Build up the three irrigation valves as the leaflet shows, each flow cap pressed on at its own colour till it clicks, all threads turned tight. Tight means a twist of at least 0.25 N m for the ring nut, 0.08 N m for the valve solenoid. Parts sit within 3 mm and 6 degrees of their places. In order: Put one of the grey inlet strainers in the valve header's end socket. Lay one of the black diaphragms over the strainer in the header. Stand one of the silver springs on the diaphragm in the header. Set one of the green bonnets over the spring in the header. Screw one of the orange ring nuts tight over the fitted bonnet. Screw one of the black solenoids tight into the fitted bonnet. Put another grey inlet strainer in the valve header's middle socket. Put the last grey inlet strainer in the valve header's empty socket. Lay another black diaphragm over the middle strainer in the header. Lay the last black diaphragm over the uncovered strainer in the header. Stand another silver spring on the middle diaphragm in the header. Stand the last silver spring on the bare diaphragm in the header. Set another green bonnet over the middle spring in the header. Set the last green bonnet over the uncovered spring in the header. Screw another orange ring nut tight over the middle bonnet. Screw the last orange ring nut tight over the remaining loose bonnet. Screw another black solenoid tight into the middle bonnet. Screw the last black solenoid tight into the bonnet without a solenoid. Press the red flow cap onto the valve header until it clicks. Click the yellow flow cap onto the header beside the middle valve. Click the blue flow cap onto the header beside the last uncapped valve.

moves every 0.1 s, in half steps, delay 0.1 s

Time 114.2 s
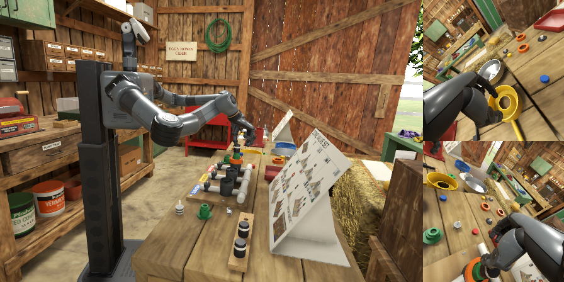C514 R542573525500600500593500537036t522520624i526573624m506572624r487541561e468542441 L546574633500600501401499516016t517476623i526431624m506456575r487460566e436538662

R502502458t493500499m500501500 L500498494
R487504459t493495500
R474506473t495492501
R465504490t498490501
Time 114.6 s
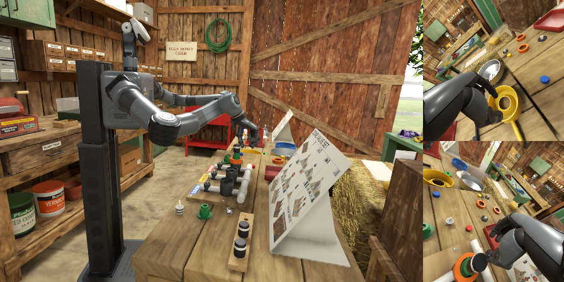C514 R543573517500600500593500537032t514525622i526573624m506573625r487540566e463541436 L547574631499600501401499516016t517476623i526431624m506456575r487460566e437539662

R468500507t500492501 L497500503
R474500520t502494501 L499500504
R485502529t503497501
R498502533t504500501 L499500502
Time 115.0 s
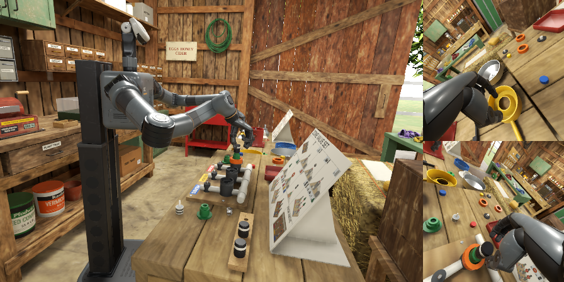C514 R536573518500600500593500537042t513515623i526573624m506573625r487540566e462542436 L546574632500600501401499516016t517476623i526431624m506456575r487460566e437538662

R512500530t504502500 L499500502
R523500523t504505500
R531500509t503509500
R537500492t501511500 L503500499
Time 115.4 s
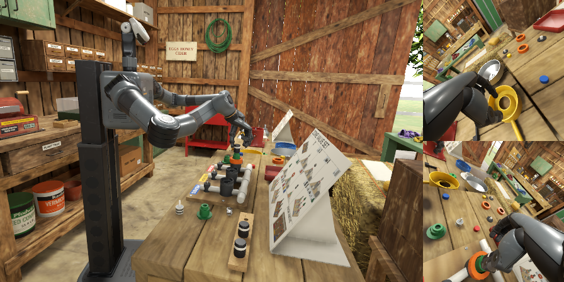C514 R538573525499600500593500537046t518510624i526573624m506573625r487540566e467543441 L546574632500600501401500516016t517476623i526431624m506456575r487460566e436538662

R532500477t498511499
R521502465t495508499 L501500496
R507502458t493502499 L502500494
R490504458t493497500 L500498494
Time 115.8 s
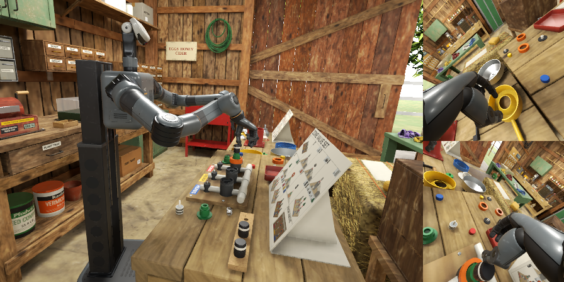C514 R544573521500600500593500537029t521528623i526573624m506573625r487540566e466541440 L546575632499600501401499516016t517476623i526431624m506456575r487460566e437538662

R474504471t494492501e476490472
R466504488t497488502
R466502505t499488501 L497500503
R472500519t501490501
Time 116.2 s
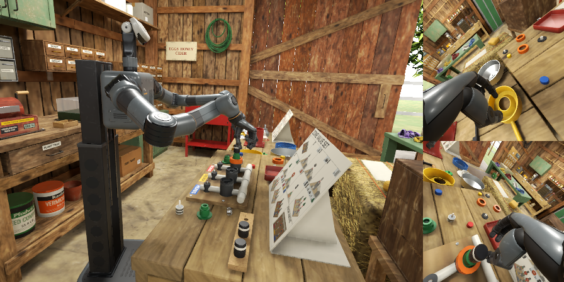C514 R539574516500600500593500537035t513522623i526573624m506573625r487540566e462541435 L546574631499600501401499517016t517476623i526431624m506456575r487460566e437538662

R483500530t503494500
R498500535t504498501 L499500504
R512500530t504501500
R524500522t504504500
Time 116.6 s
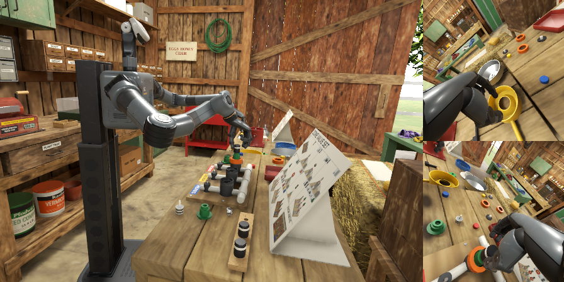C514 R536574522500600500593500537046t515511624i526573624m506573625r487540566e465542439 L546574632500600501401499516016t517476623i526431624m506456575r487460566e436538662

R531502509t502508500
R534502493t500510500 L503500497
R530502477t498511500 L503500497
R522500463t495509499
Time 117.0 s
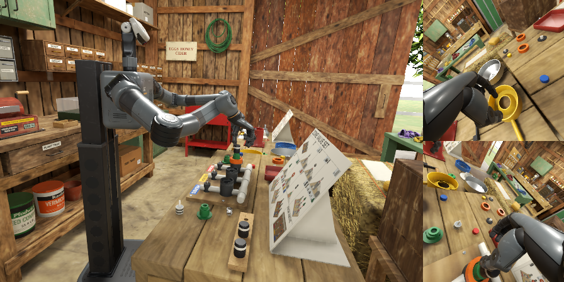C514 R542574525500600500593500537041t523516624i526573624m506573625r487540566e467542441 L546574632500600501401500516016t517476623i526431624m506456575r487460566e436538662

R507502456 L502500494
R490504456t492498500 L500498494
R471498462t494493501
R459488472t496489501
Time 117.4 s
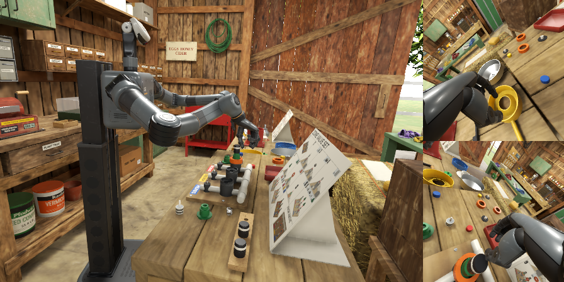C514 R543573517500600500593500537029t516528622i526573624m506573625r487540566e463541436 L547575632499600501401499516016t517476623i526431624m506456575r487460566e437538662

R458492498t499491501
R464508523t502497500 L499500504
R478512524
R493506512
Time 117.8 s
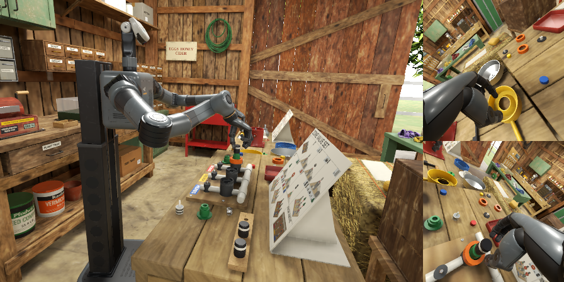C514 R534573518500600500593500537038t516519623i526573624m506573625r487540566e460542434 L546574632500600501401499516016t517476623i526431624m506456575r487460566e437538662

Rt501501500
R499500497
hold
hold
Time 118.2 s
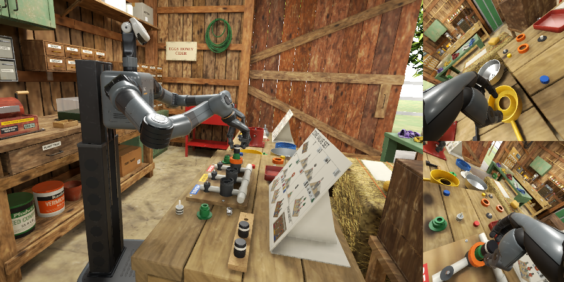C514 R534574518500600500593500537037t516520623i526573624m506573625r487540566e460542434 L546574632500600501401499516016t517476623i526431624m506456575r487460566e437538662

Rt500504500i500496500m500495500
R500502500t500510500i499491500m500490500
Rt500511500i499489500m500488500
R500502500t501501500i500501500m500500499
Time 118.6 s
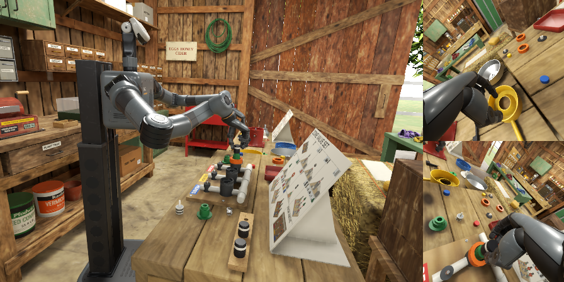C514 R533574518500600500593500537025t516524624i525566625m506565625r487540566e460542434 L546574632500600501401499516016t517476623i526431624m506456575r487460566e437538662

R501504498t501505499i500502500m500502499r500501499
R502504501500502500500t502511497i500499499m500500498r500500497
R502502501500516500500t501515496i500495498m500496498
R502500501500530500500r500500497
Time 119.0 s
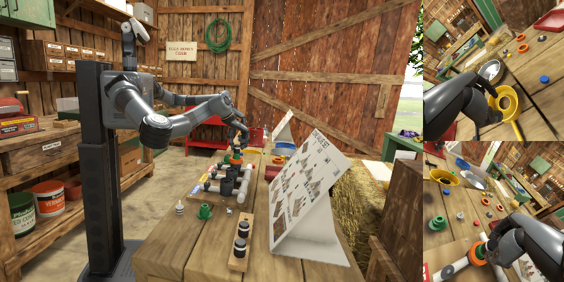C514 R533574518500600500595500532023t516526623i525566624m506565623r487540564e460543435 L546574632500600501401499516016t517476623i526431624m506456575r487460566e437538662

R504500501500538500500t502516496i499493499m500494499r500500497e517508519
R504500501500544500500i499493499r500500497
R504500499500546500500r500500497
R504500499500546500500r500500497
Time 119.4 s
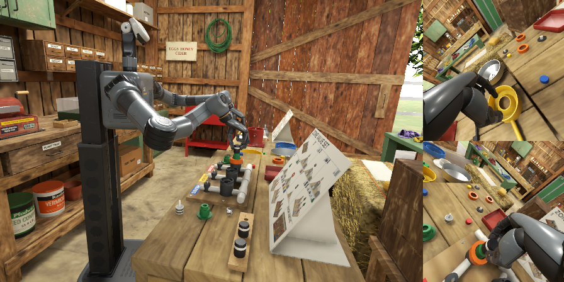C514 R533574518499600500600501501021t516527623i525566624m506563623r487540560e464545439 L546574632500600501401499516016t517476623i526431624m506456575r487460566e437538662

R504500501498546499500
R504500499498546499500r500501498
R504500499501548498500
R504500499501548498500
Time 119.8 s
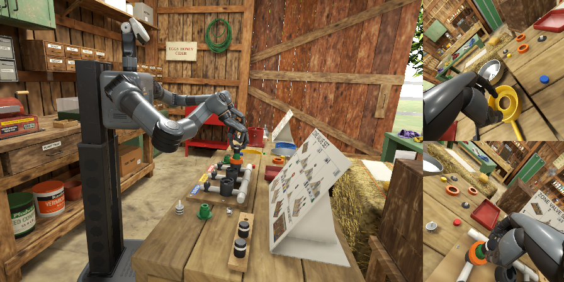C514 R533574518500600500593500463021t516526623i525565624m506563623r487541558e468549447 L546574632500600501401499516016t517476623i526431624m506456575r487460566e437538662

R504500499500546500500t503517495r500501499e524508540
R504500499500546500500
R504500501500546500500e532472524
R504500501500546500500e547416504
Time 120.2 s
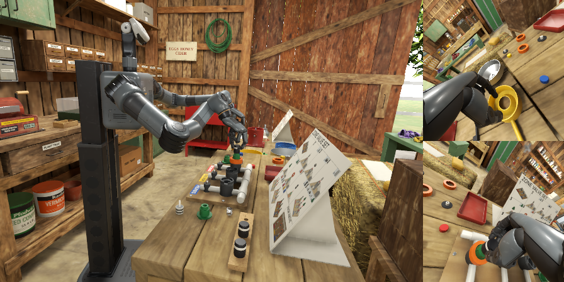C514 R533574518500600500577501437021t516527623i525565624m506564624r487542557e473548454 L546574632500600501401499516016t517476623i526431624m506456575r487460566e437539662

R504500499500546500500e549392501
R504500499500546500500e543398511
R504500499499546502500e533416520
R505500498499546502500t505516496m500494498r500501500e526430527
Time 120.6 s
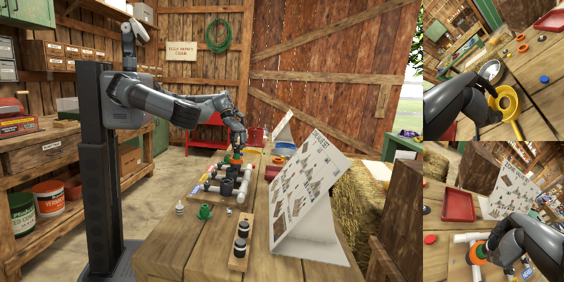C514 R533574518500600500548500412021t514527623i525565624m506564624r487542557e483527457 L546574632500600501401500516016t517476623i526431624m506456575r487460566e437538662

R503500497500546500500e523436530
R503500499502548501500e520448533
R503500499502548501500e514456531
R503500499500544500500e512466530 Le500494500
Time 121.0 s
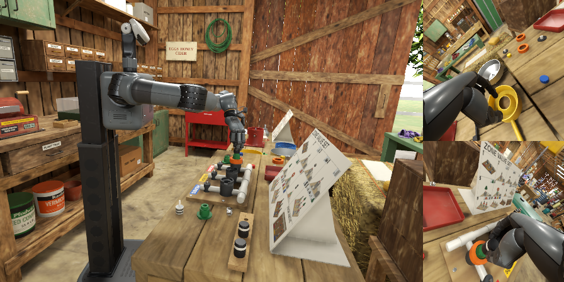C514 R533574517500600500519500402021t514527623i525565624m506564624r486543557e487515463 L546574632500600501401499516016t517476623i526431624m506456575r487460566e437539662

R503500499500534500500e510478525
R503500499500524500500t508516496
R501500498500500500500
hold
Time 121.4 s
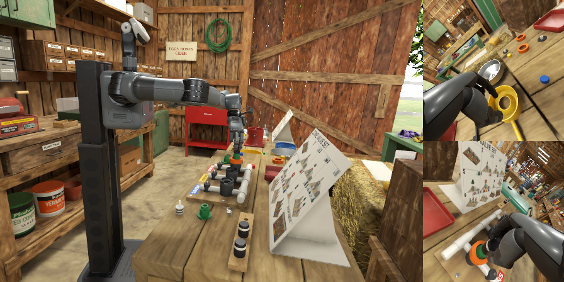C514 R533574517500600500505500400021t514527623i525565624m506564624r486543557e488513466 L546574632500600501401499516016t517476623i526431624m506456575r487460566e437538662

hold
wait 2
Rt508515496 L501500496i500499500
R503502499t504507499i500498500m500497499 L500502477500502500500t500499500
Rt499500500i500501500m500501500e502492501 L500508453500504500500t500495499i500503499m500500499r500500499
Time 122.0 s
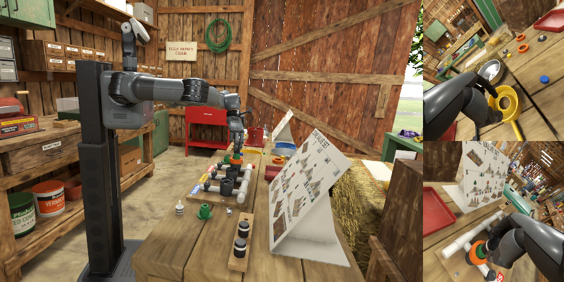C514 R533574517500600500506500400021t515527623i525565624m506564624r486543557e487513466 L546574630500600501401499517016t517476623i526431624m506456575r487460566e437539662

R501500498t500499500e501484503 L498512429500506500500t500498500i500501500m500500501r500500501
R500496500t500498500i500502500m500502500e501476504 L499516410500508500500i500499500m500500501r500500501
R500478500t501498500i500502500m500502500e500462506 L498518399500510500500t500497500i500502500m500500499r500500499
R501458498500498500500t501497500i500503500m500503500e497456501 L497518397500510500500t500500501i500502501m500500499r500500499
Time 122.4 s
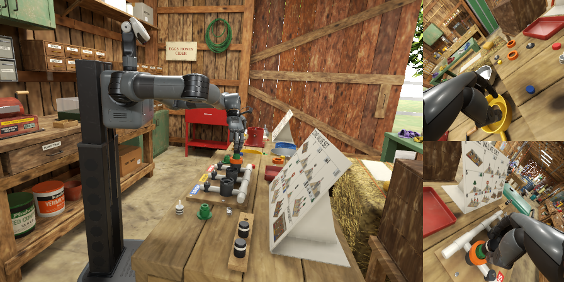C514 R533573517500600500506500400026t514524623i525567624m506566624r486543557e487507466 L546578611499600501403499523013t517474623i526431624m506456575r487460567e443544657

R501450498500488500500t501493500i501507500m500508500r500499504e493448495 L497514397498510499500t500498500i500502500
R500456494500478500500t502495500r500498506e488442491 L494516398498510499500t500501500i500499500m500500501r500500501
R502460488500470500500r500498507e483444483 L494518398500510500500i500501500
R505462485500466500500i500502500r500499505e479450475 L498516399500510500500
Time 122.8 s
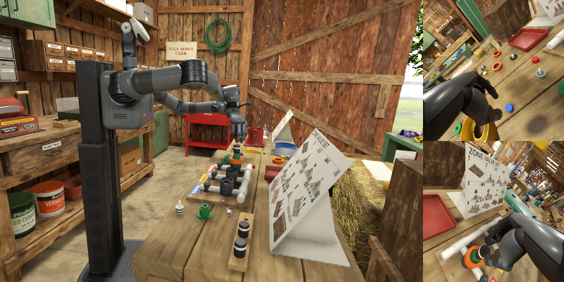C514 R534562516500600500521500402039t516519623i526574624m506574624r487541562e485495464 L545582589499600501405499530012t517473623i525433624m506456575r487460567e451550649

R508466479500466500500r500499504e477462468 L499516397498510499500
R509468476500466500500 L497516397499510497500
R509468476500466500500r500500502 L496518399501510498500
R509468476500466500500 L497520408500508500500
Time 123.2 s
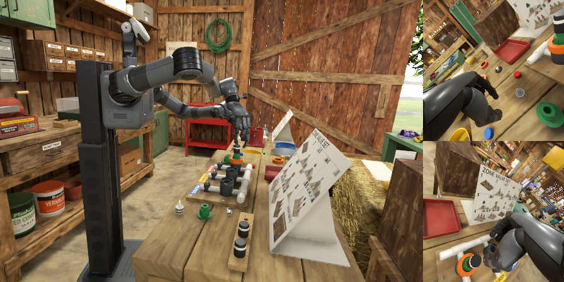C514 R536555511500600500546500411040t517519623i526575624m506574624r487540566e480489456 L545586566500600501407500537012t517473623i525434625m506456575r487460567e459555638

R510470474500466500500 L497526433498506499500
R510470472500466500500 L498528459498504499500
R510470472500466500500 L498518482
R510470474500466500500
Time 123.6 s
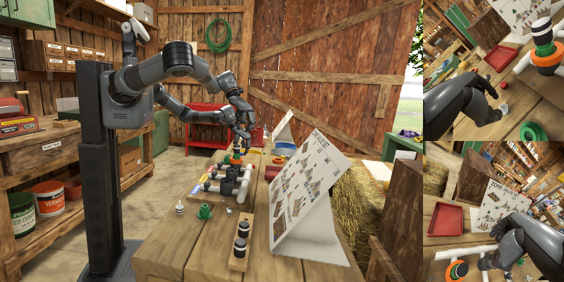C514 R538548505500600500568500426040t517518623i526575624m506574624r487540567e473487446 L545591556500600500408500540012t517473623i525434625m506456575r487460567e462558632

R510472474500466500500
R510474472500466500500 L500500500
R511472470500466500500
R511472470500466500500
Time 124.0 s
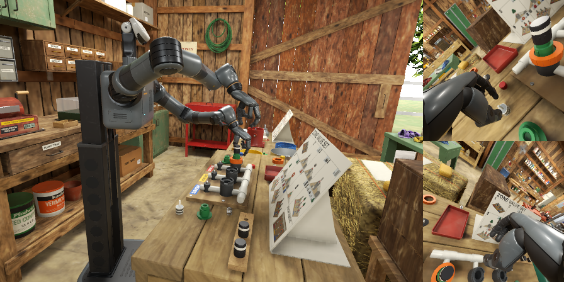C514 R541542499499600500585500447040t517518623i526575624m506574624r487540567e465486438 L545591556500600500408500540012t517473623i525434625m506456575r487460567e462558632

R510472472501466498500
R510472472501466498500
R510472472500466500500
R512470472500466500500
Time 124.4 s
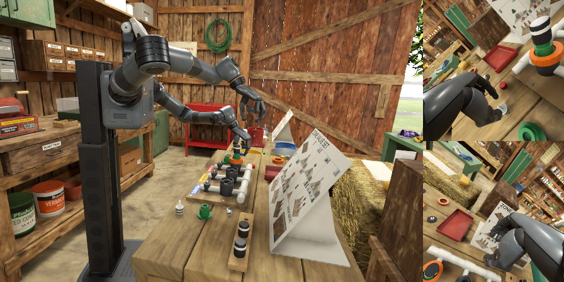C514 R544535492500600500597500475040t517518623i526575624m506574624r487540567e457486431 L545591556500600500408500540012t517473623i525434625m506456575r487460567e462558632

R512472472500466500500
R510472472500466500500
R510470472500466500500
R510472472500466500500
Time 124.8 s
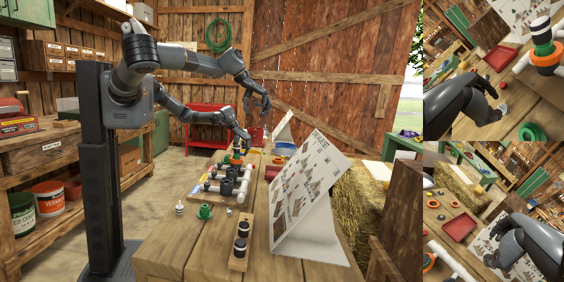C514 R546530486500600500600500497040t517518623i526575624m506574624r487540567e451486427 L545591556500600500408500540012t517473623i525434625m506456575r487460567e462558632

R510472474500468500500
R509476476500472500500
R505484485500482500500
hold
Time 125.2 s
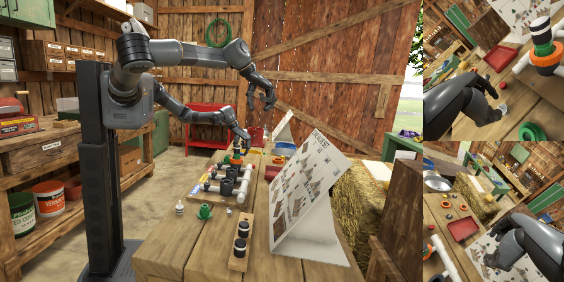C514 R548525481500600500598500518040t517518623i526575624m506574624r487540567e448486426 L545591556500600500408500540012t517473623i525434625m506456575r487460567e462558632

hold
R499500502500500500500
L500502500t500498500i500502500
L501508503t500495500i500504500
L503518503i500505500
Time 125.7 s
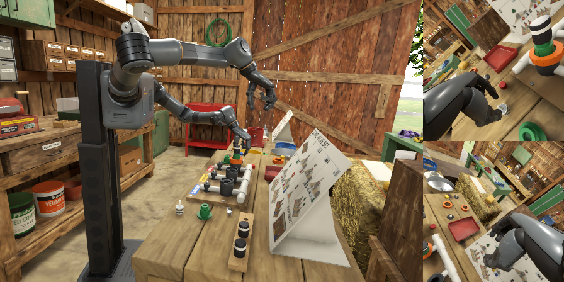C514 R548525482500600500598500518040t517518623i526575624m506574624r487540567e448486426 L545592556500600500408500540008t517471623i525437625m506456575r487460567e462558632

L503520503t500496500i500505500
L500516500t500496500i500505500
R500500500 L500510500t500496500i500505500
Lt500496500i500505500
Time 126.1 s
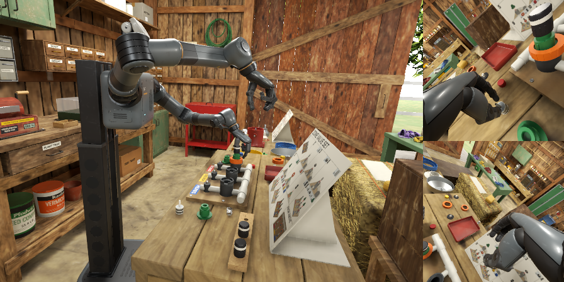C514 R548525482500600500598500518040t517518623i526575624m506574624r487540567e448486426 L546595556500600500408500540001t517466623i524442625m506456575r487460567e461559631

Lt500496500i500505500
Lt500496500i500505500
Lt500496500
Lt500497499i499504498m500500499r500500499
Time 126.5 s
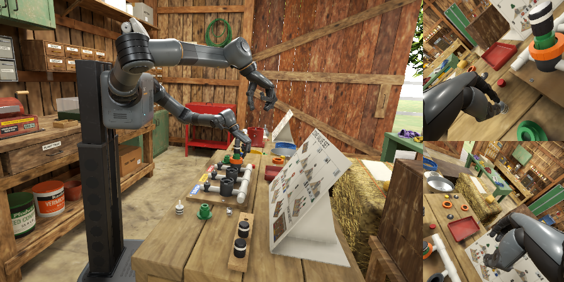C514 R548525482500600500598500518040t517518623i526575624m506574624r487540567e448486426 L546595556500600500408500540000t517464624i524445626m506456575r487460567e461559631

Lt501495498i500506497m500500497r500500497
hold
Lt501493498i499507498m500500497r500500497
Lm500500497r500500497
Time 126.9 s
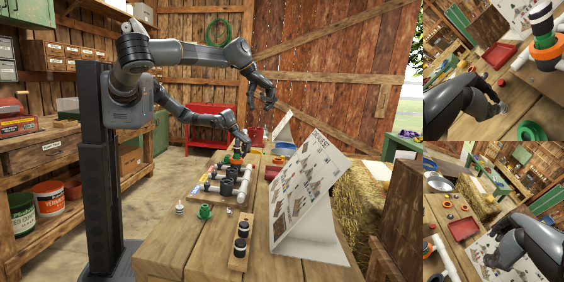C514 R548525482500600500598500518040t517518623i526575624m506574624r487540567e448486426 L546595556500600500408500540000t516463623i524446625m506456572r487460564e461559631

L498496499m500500497r500500497
L500478500
L501456498m500500497r500499498
L502432494500502500500e522472504
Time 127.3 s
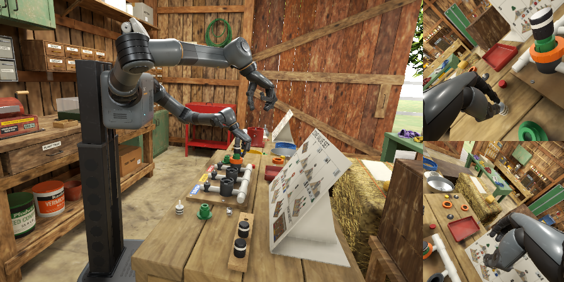C514 R548525482500600500598500518040t517518623i526575624m506574624r487540567e448486426 L545588556500600500408500540000t516463623i524447625m506456568r487459560e462558632

L504416482
L508418460502504501500
L512428436502506501500
L515452418500506500500
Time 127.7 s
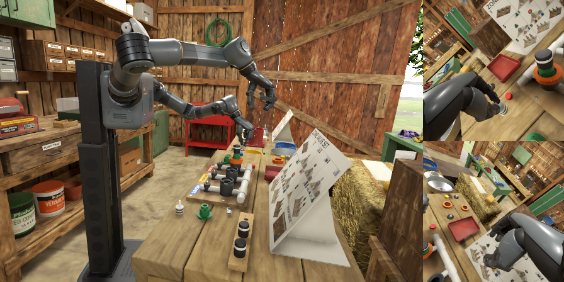C514 R548525482500600500598500518040t517518623i526575624m506574624r487540567e448486426 L547573548500600500410500543000t516463623i524447625m506456567r487459560e471551626

L516470408501506498500
L511482404501506498500
L504488401500506500500
L491492401498506499500
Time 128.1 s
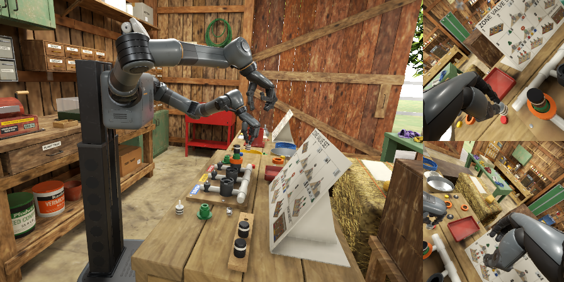C514 R548525482500600500598500518040t517518623i526575624m506574624r487540567e448486426 L550568526499600501412499547000t516463623i524447625m506456567r487459560e479547610

L477492404499506497500t503494499e516486438
L463490410499506497500e511488447
L450490414498506499500e506494449
L439494421500508500500
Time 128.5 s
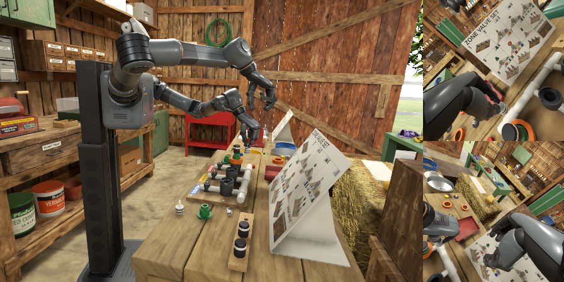C514 R548525482500600500598500518040t517518623i526575624m506574624r487540567e448486426 L542567506500600500414500551000t517463624i524447625m506456567r487459560e482544597

L436500426501508498500e503490463
L437516433498506499500e504486472
L445532442498506499500e499498474
L464544464
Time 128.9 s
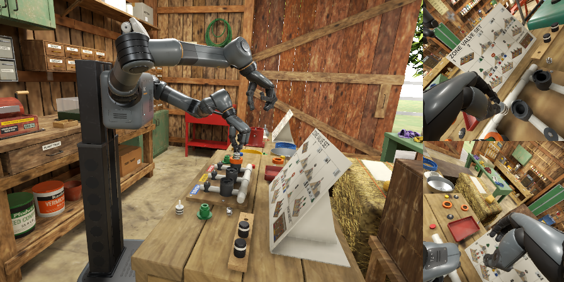C514 R548525482500600500598500518040t517518623i526575624m506574624r487540567e448486426 L529570491501600501417500556000t517463624i524447625m506456567r487459560e482543590

L485542484
L495526496
L499510502
hold
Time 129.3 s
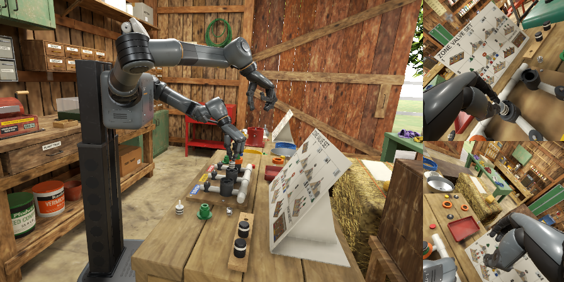C514 R548525482500600500598500518040t517518623i526575624m506574624r487540567e448486426 L527576488501600500417501556000t517463624i524447625m506456567r487459560e481545589

hold
hold
L502502501494500500500
L502504501488500498500
L499506502
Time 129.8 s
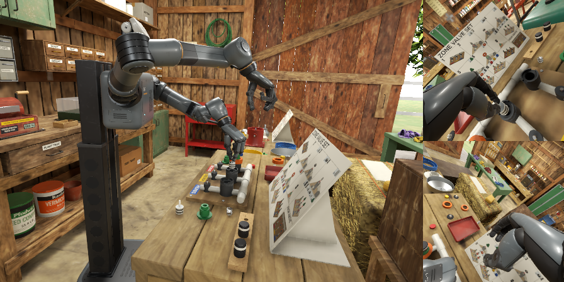C514 R548525481500600500598500518040t517518623i526575624m506574624r487540567e448486426 L527577488502600496417504556000t517463624i524447625m506456567r487459560e480547590

L499508502
L500510500
L498512499
L498510499
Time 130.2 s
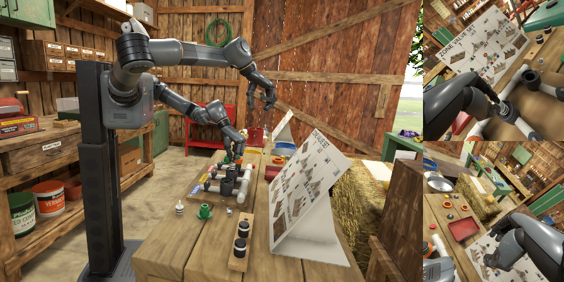C514 R548525482500600500598500518040t517518623i526575624m506574624r487540567e448486426 L527578488502600495417504556000t517463624i524447625m506456567r487459560e480548591

L500510500
L500510500
L500510500
L500510500
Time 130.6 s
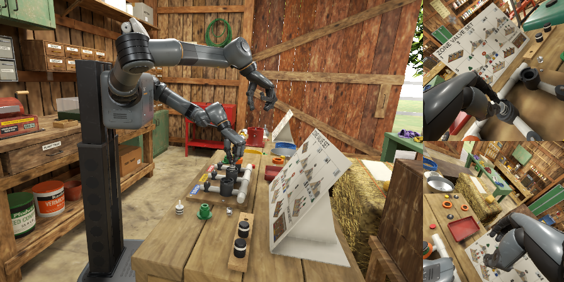C514 R548525482500600500598500518040t517518623i526575624m506574624r487540567e448486426 L527581488502600495417504556000t517463624i524447625m506456567r487459560e479549591

L500510500
L499508502
L499508502
L500510500
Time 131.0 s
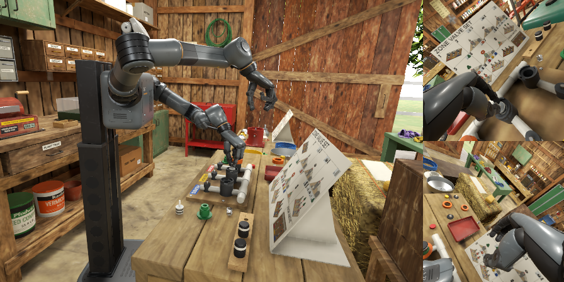C514 R548525482500600500598500518040t517518623i526575624m506574624r487540567e448486426 L527583488502600495417504556000t517463624i524447625m506456567r487459560e479550591

L498510499
L498510499
L500510500
hold
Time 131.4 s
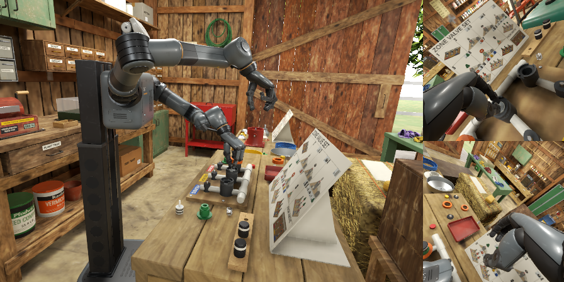C514 R548525482500600500598500518040t517518623i526575624m506574624r487540567e448486426 L527585488502600495417504556000t517463624i524447625m506456567r487459560e478551591

hold
Lt501495498i499505498
L500504500t501498500i500502500
Lt500501500i500499500
L499500502t500502500i500499500
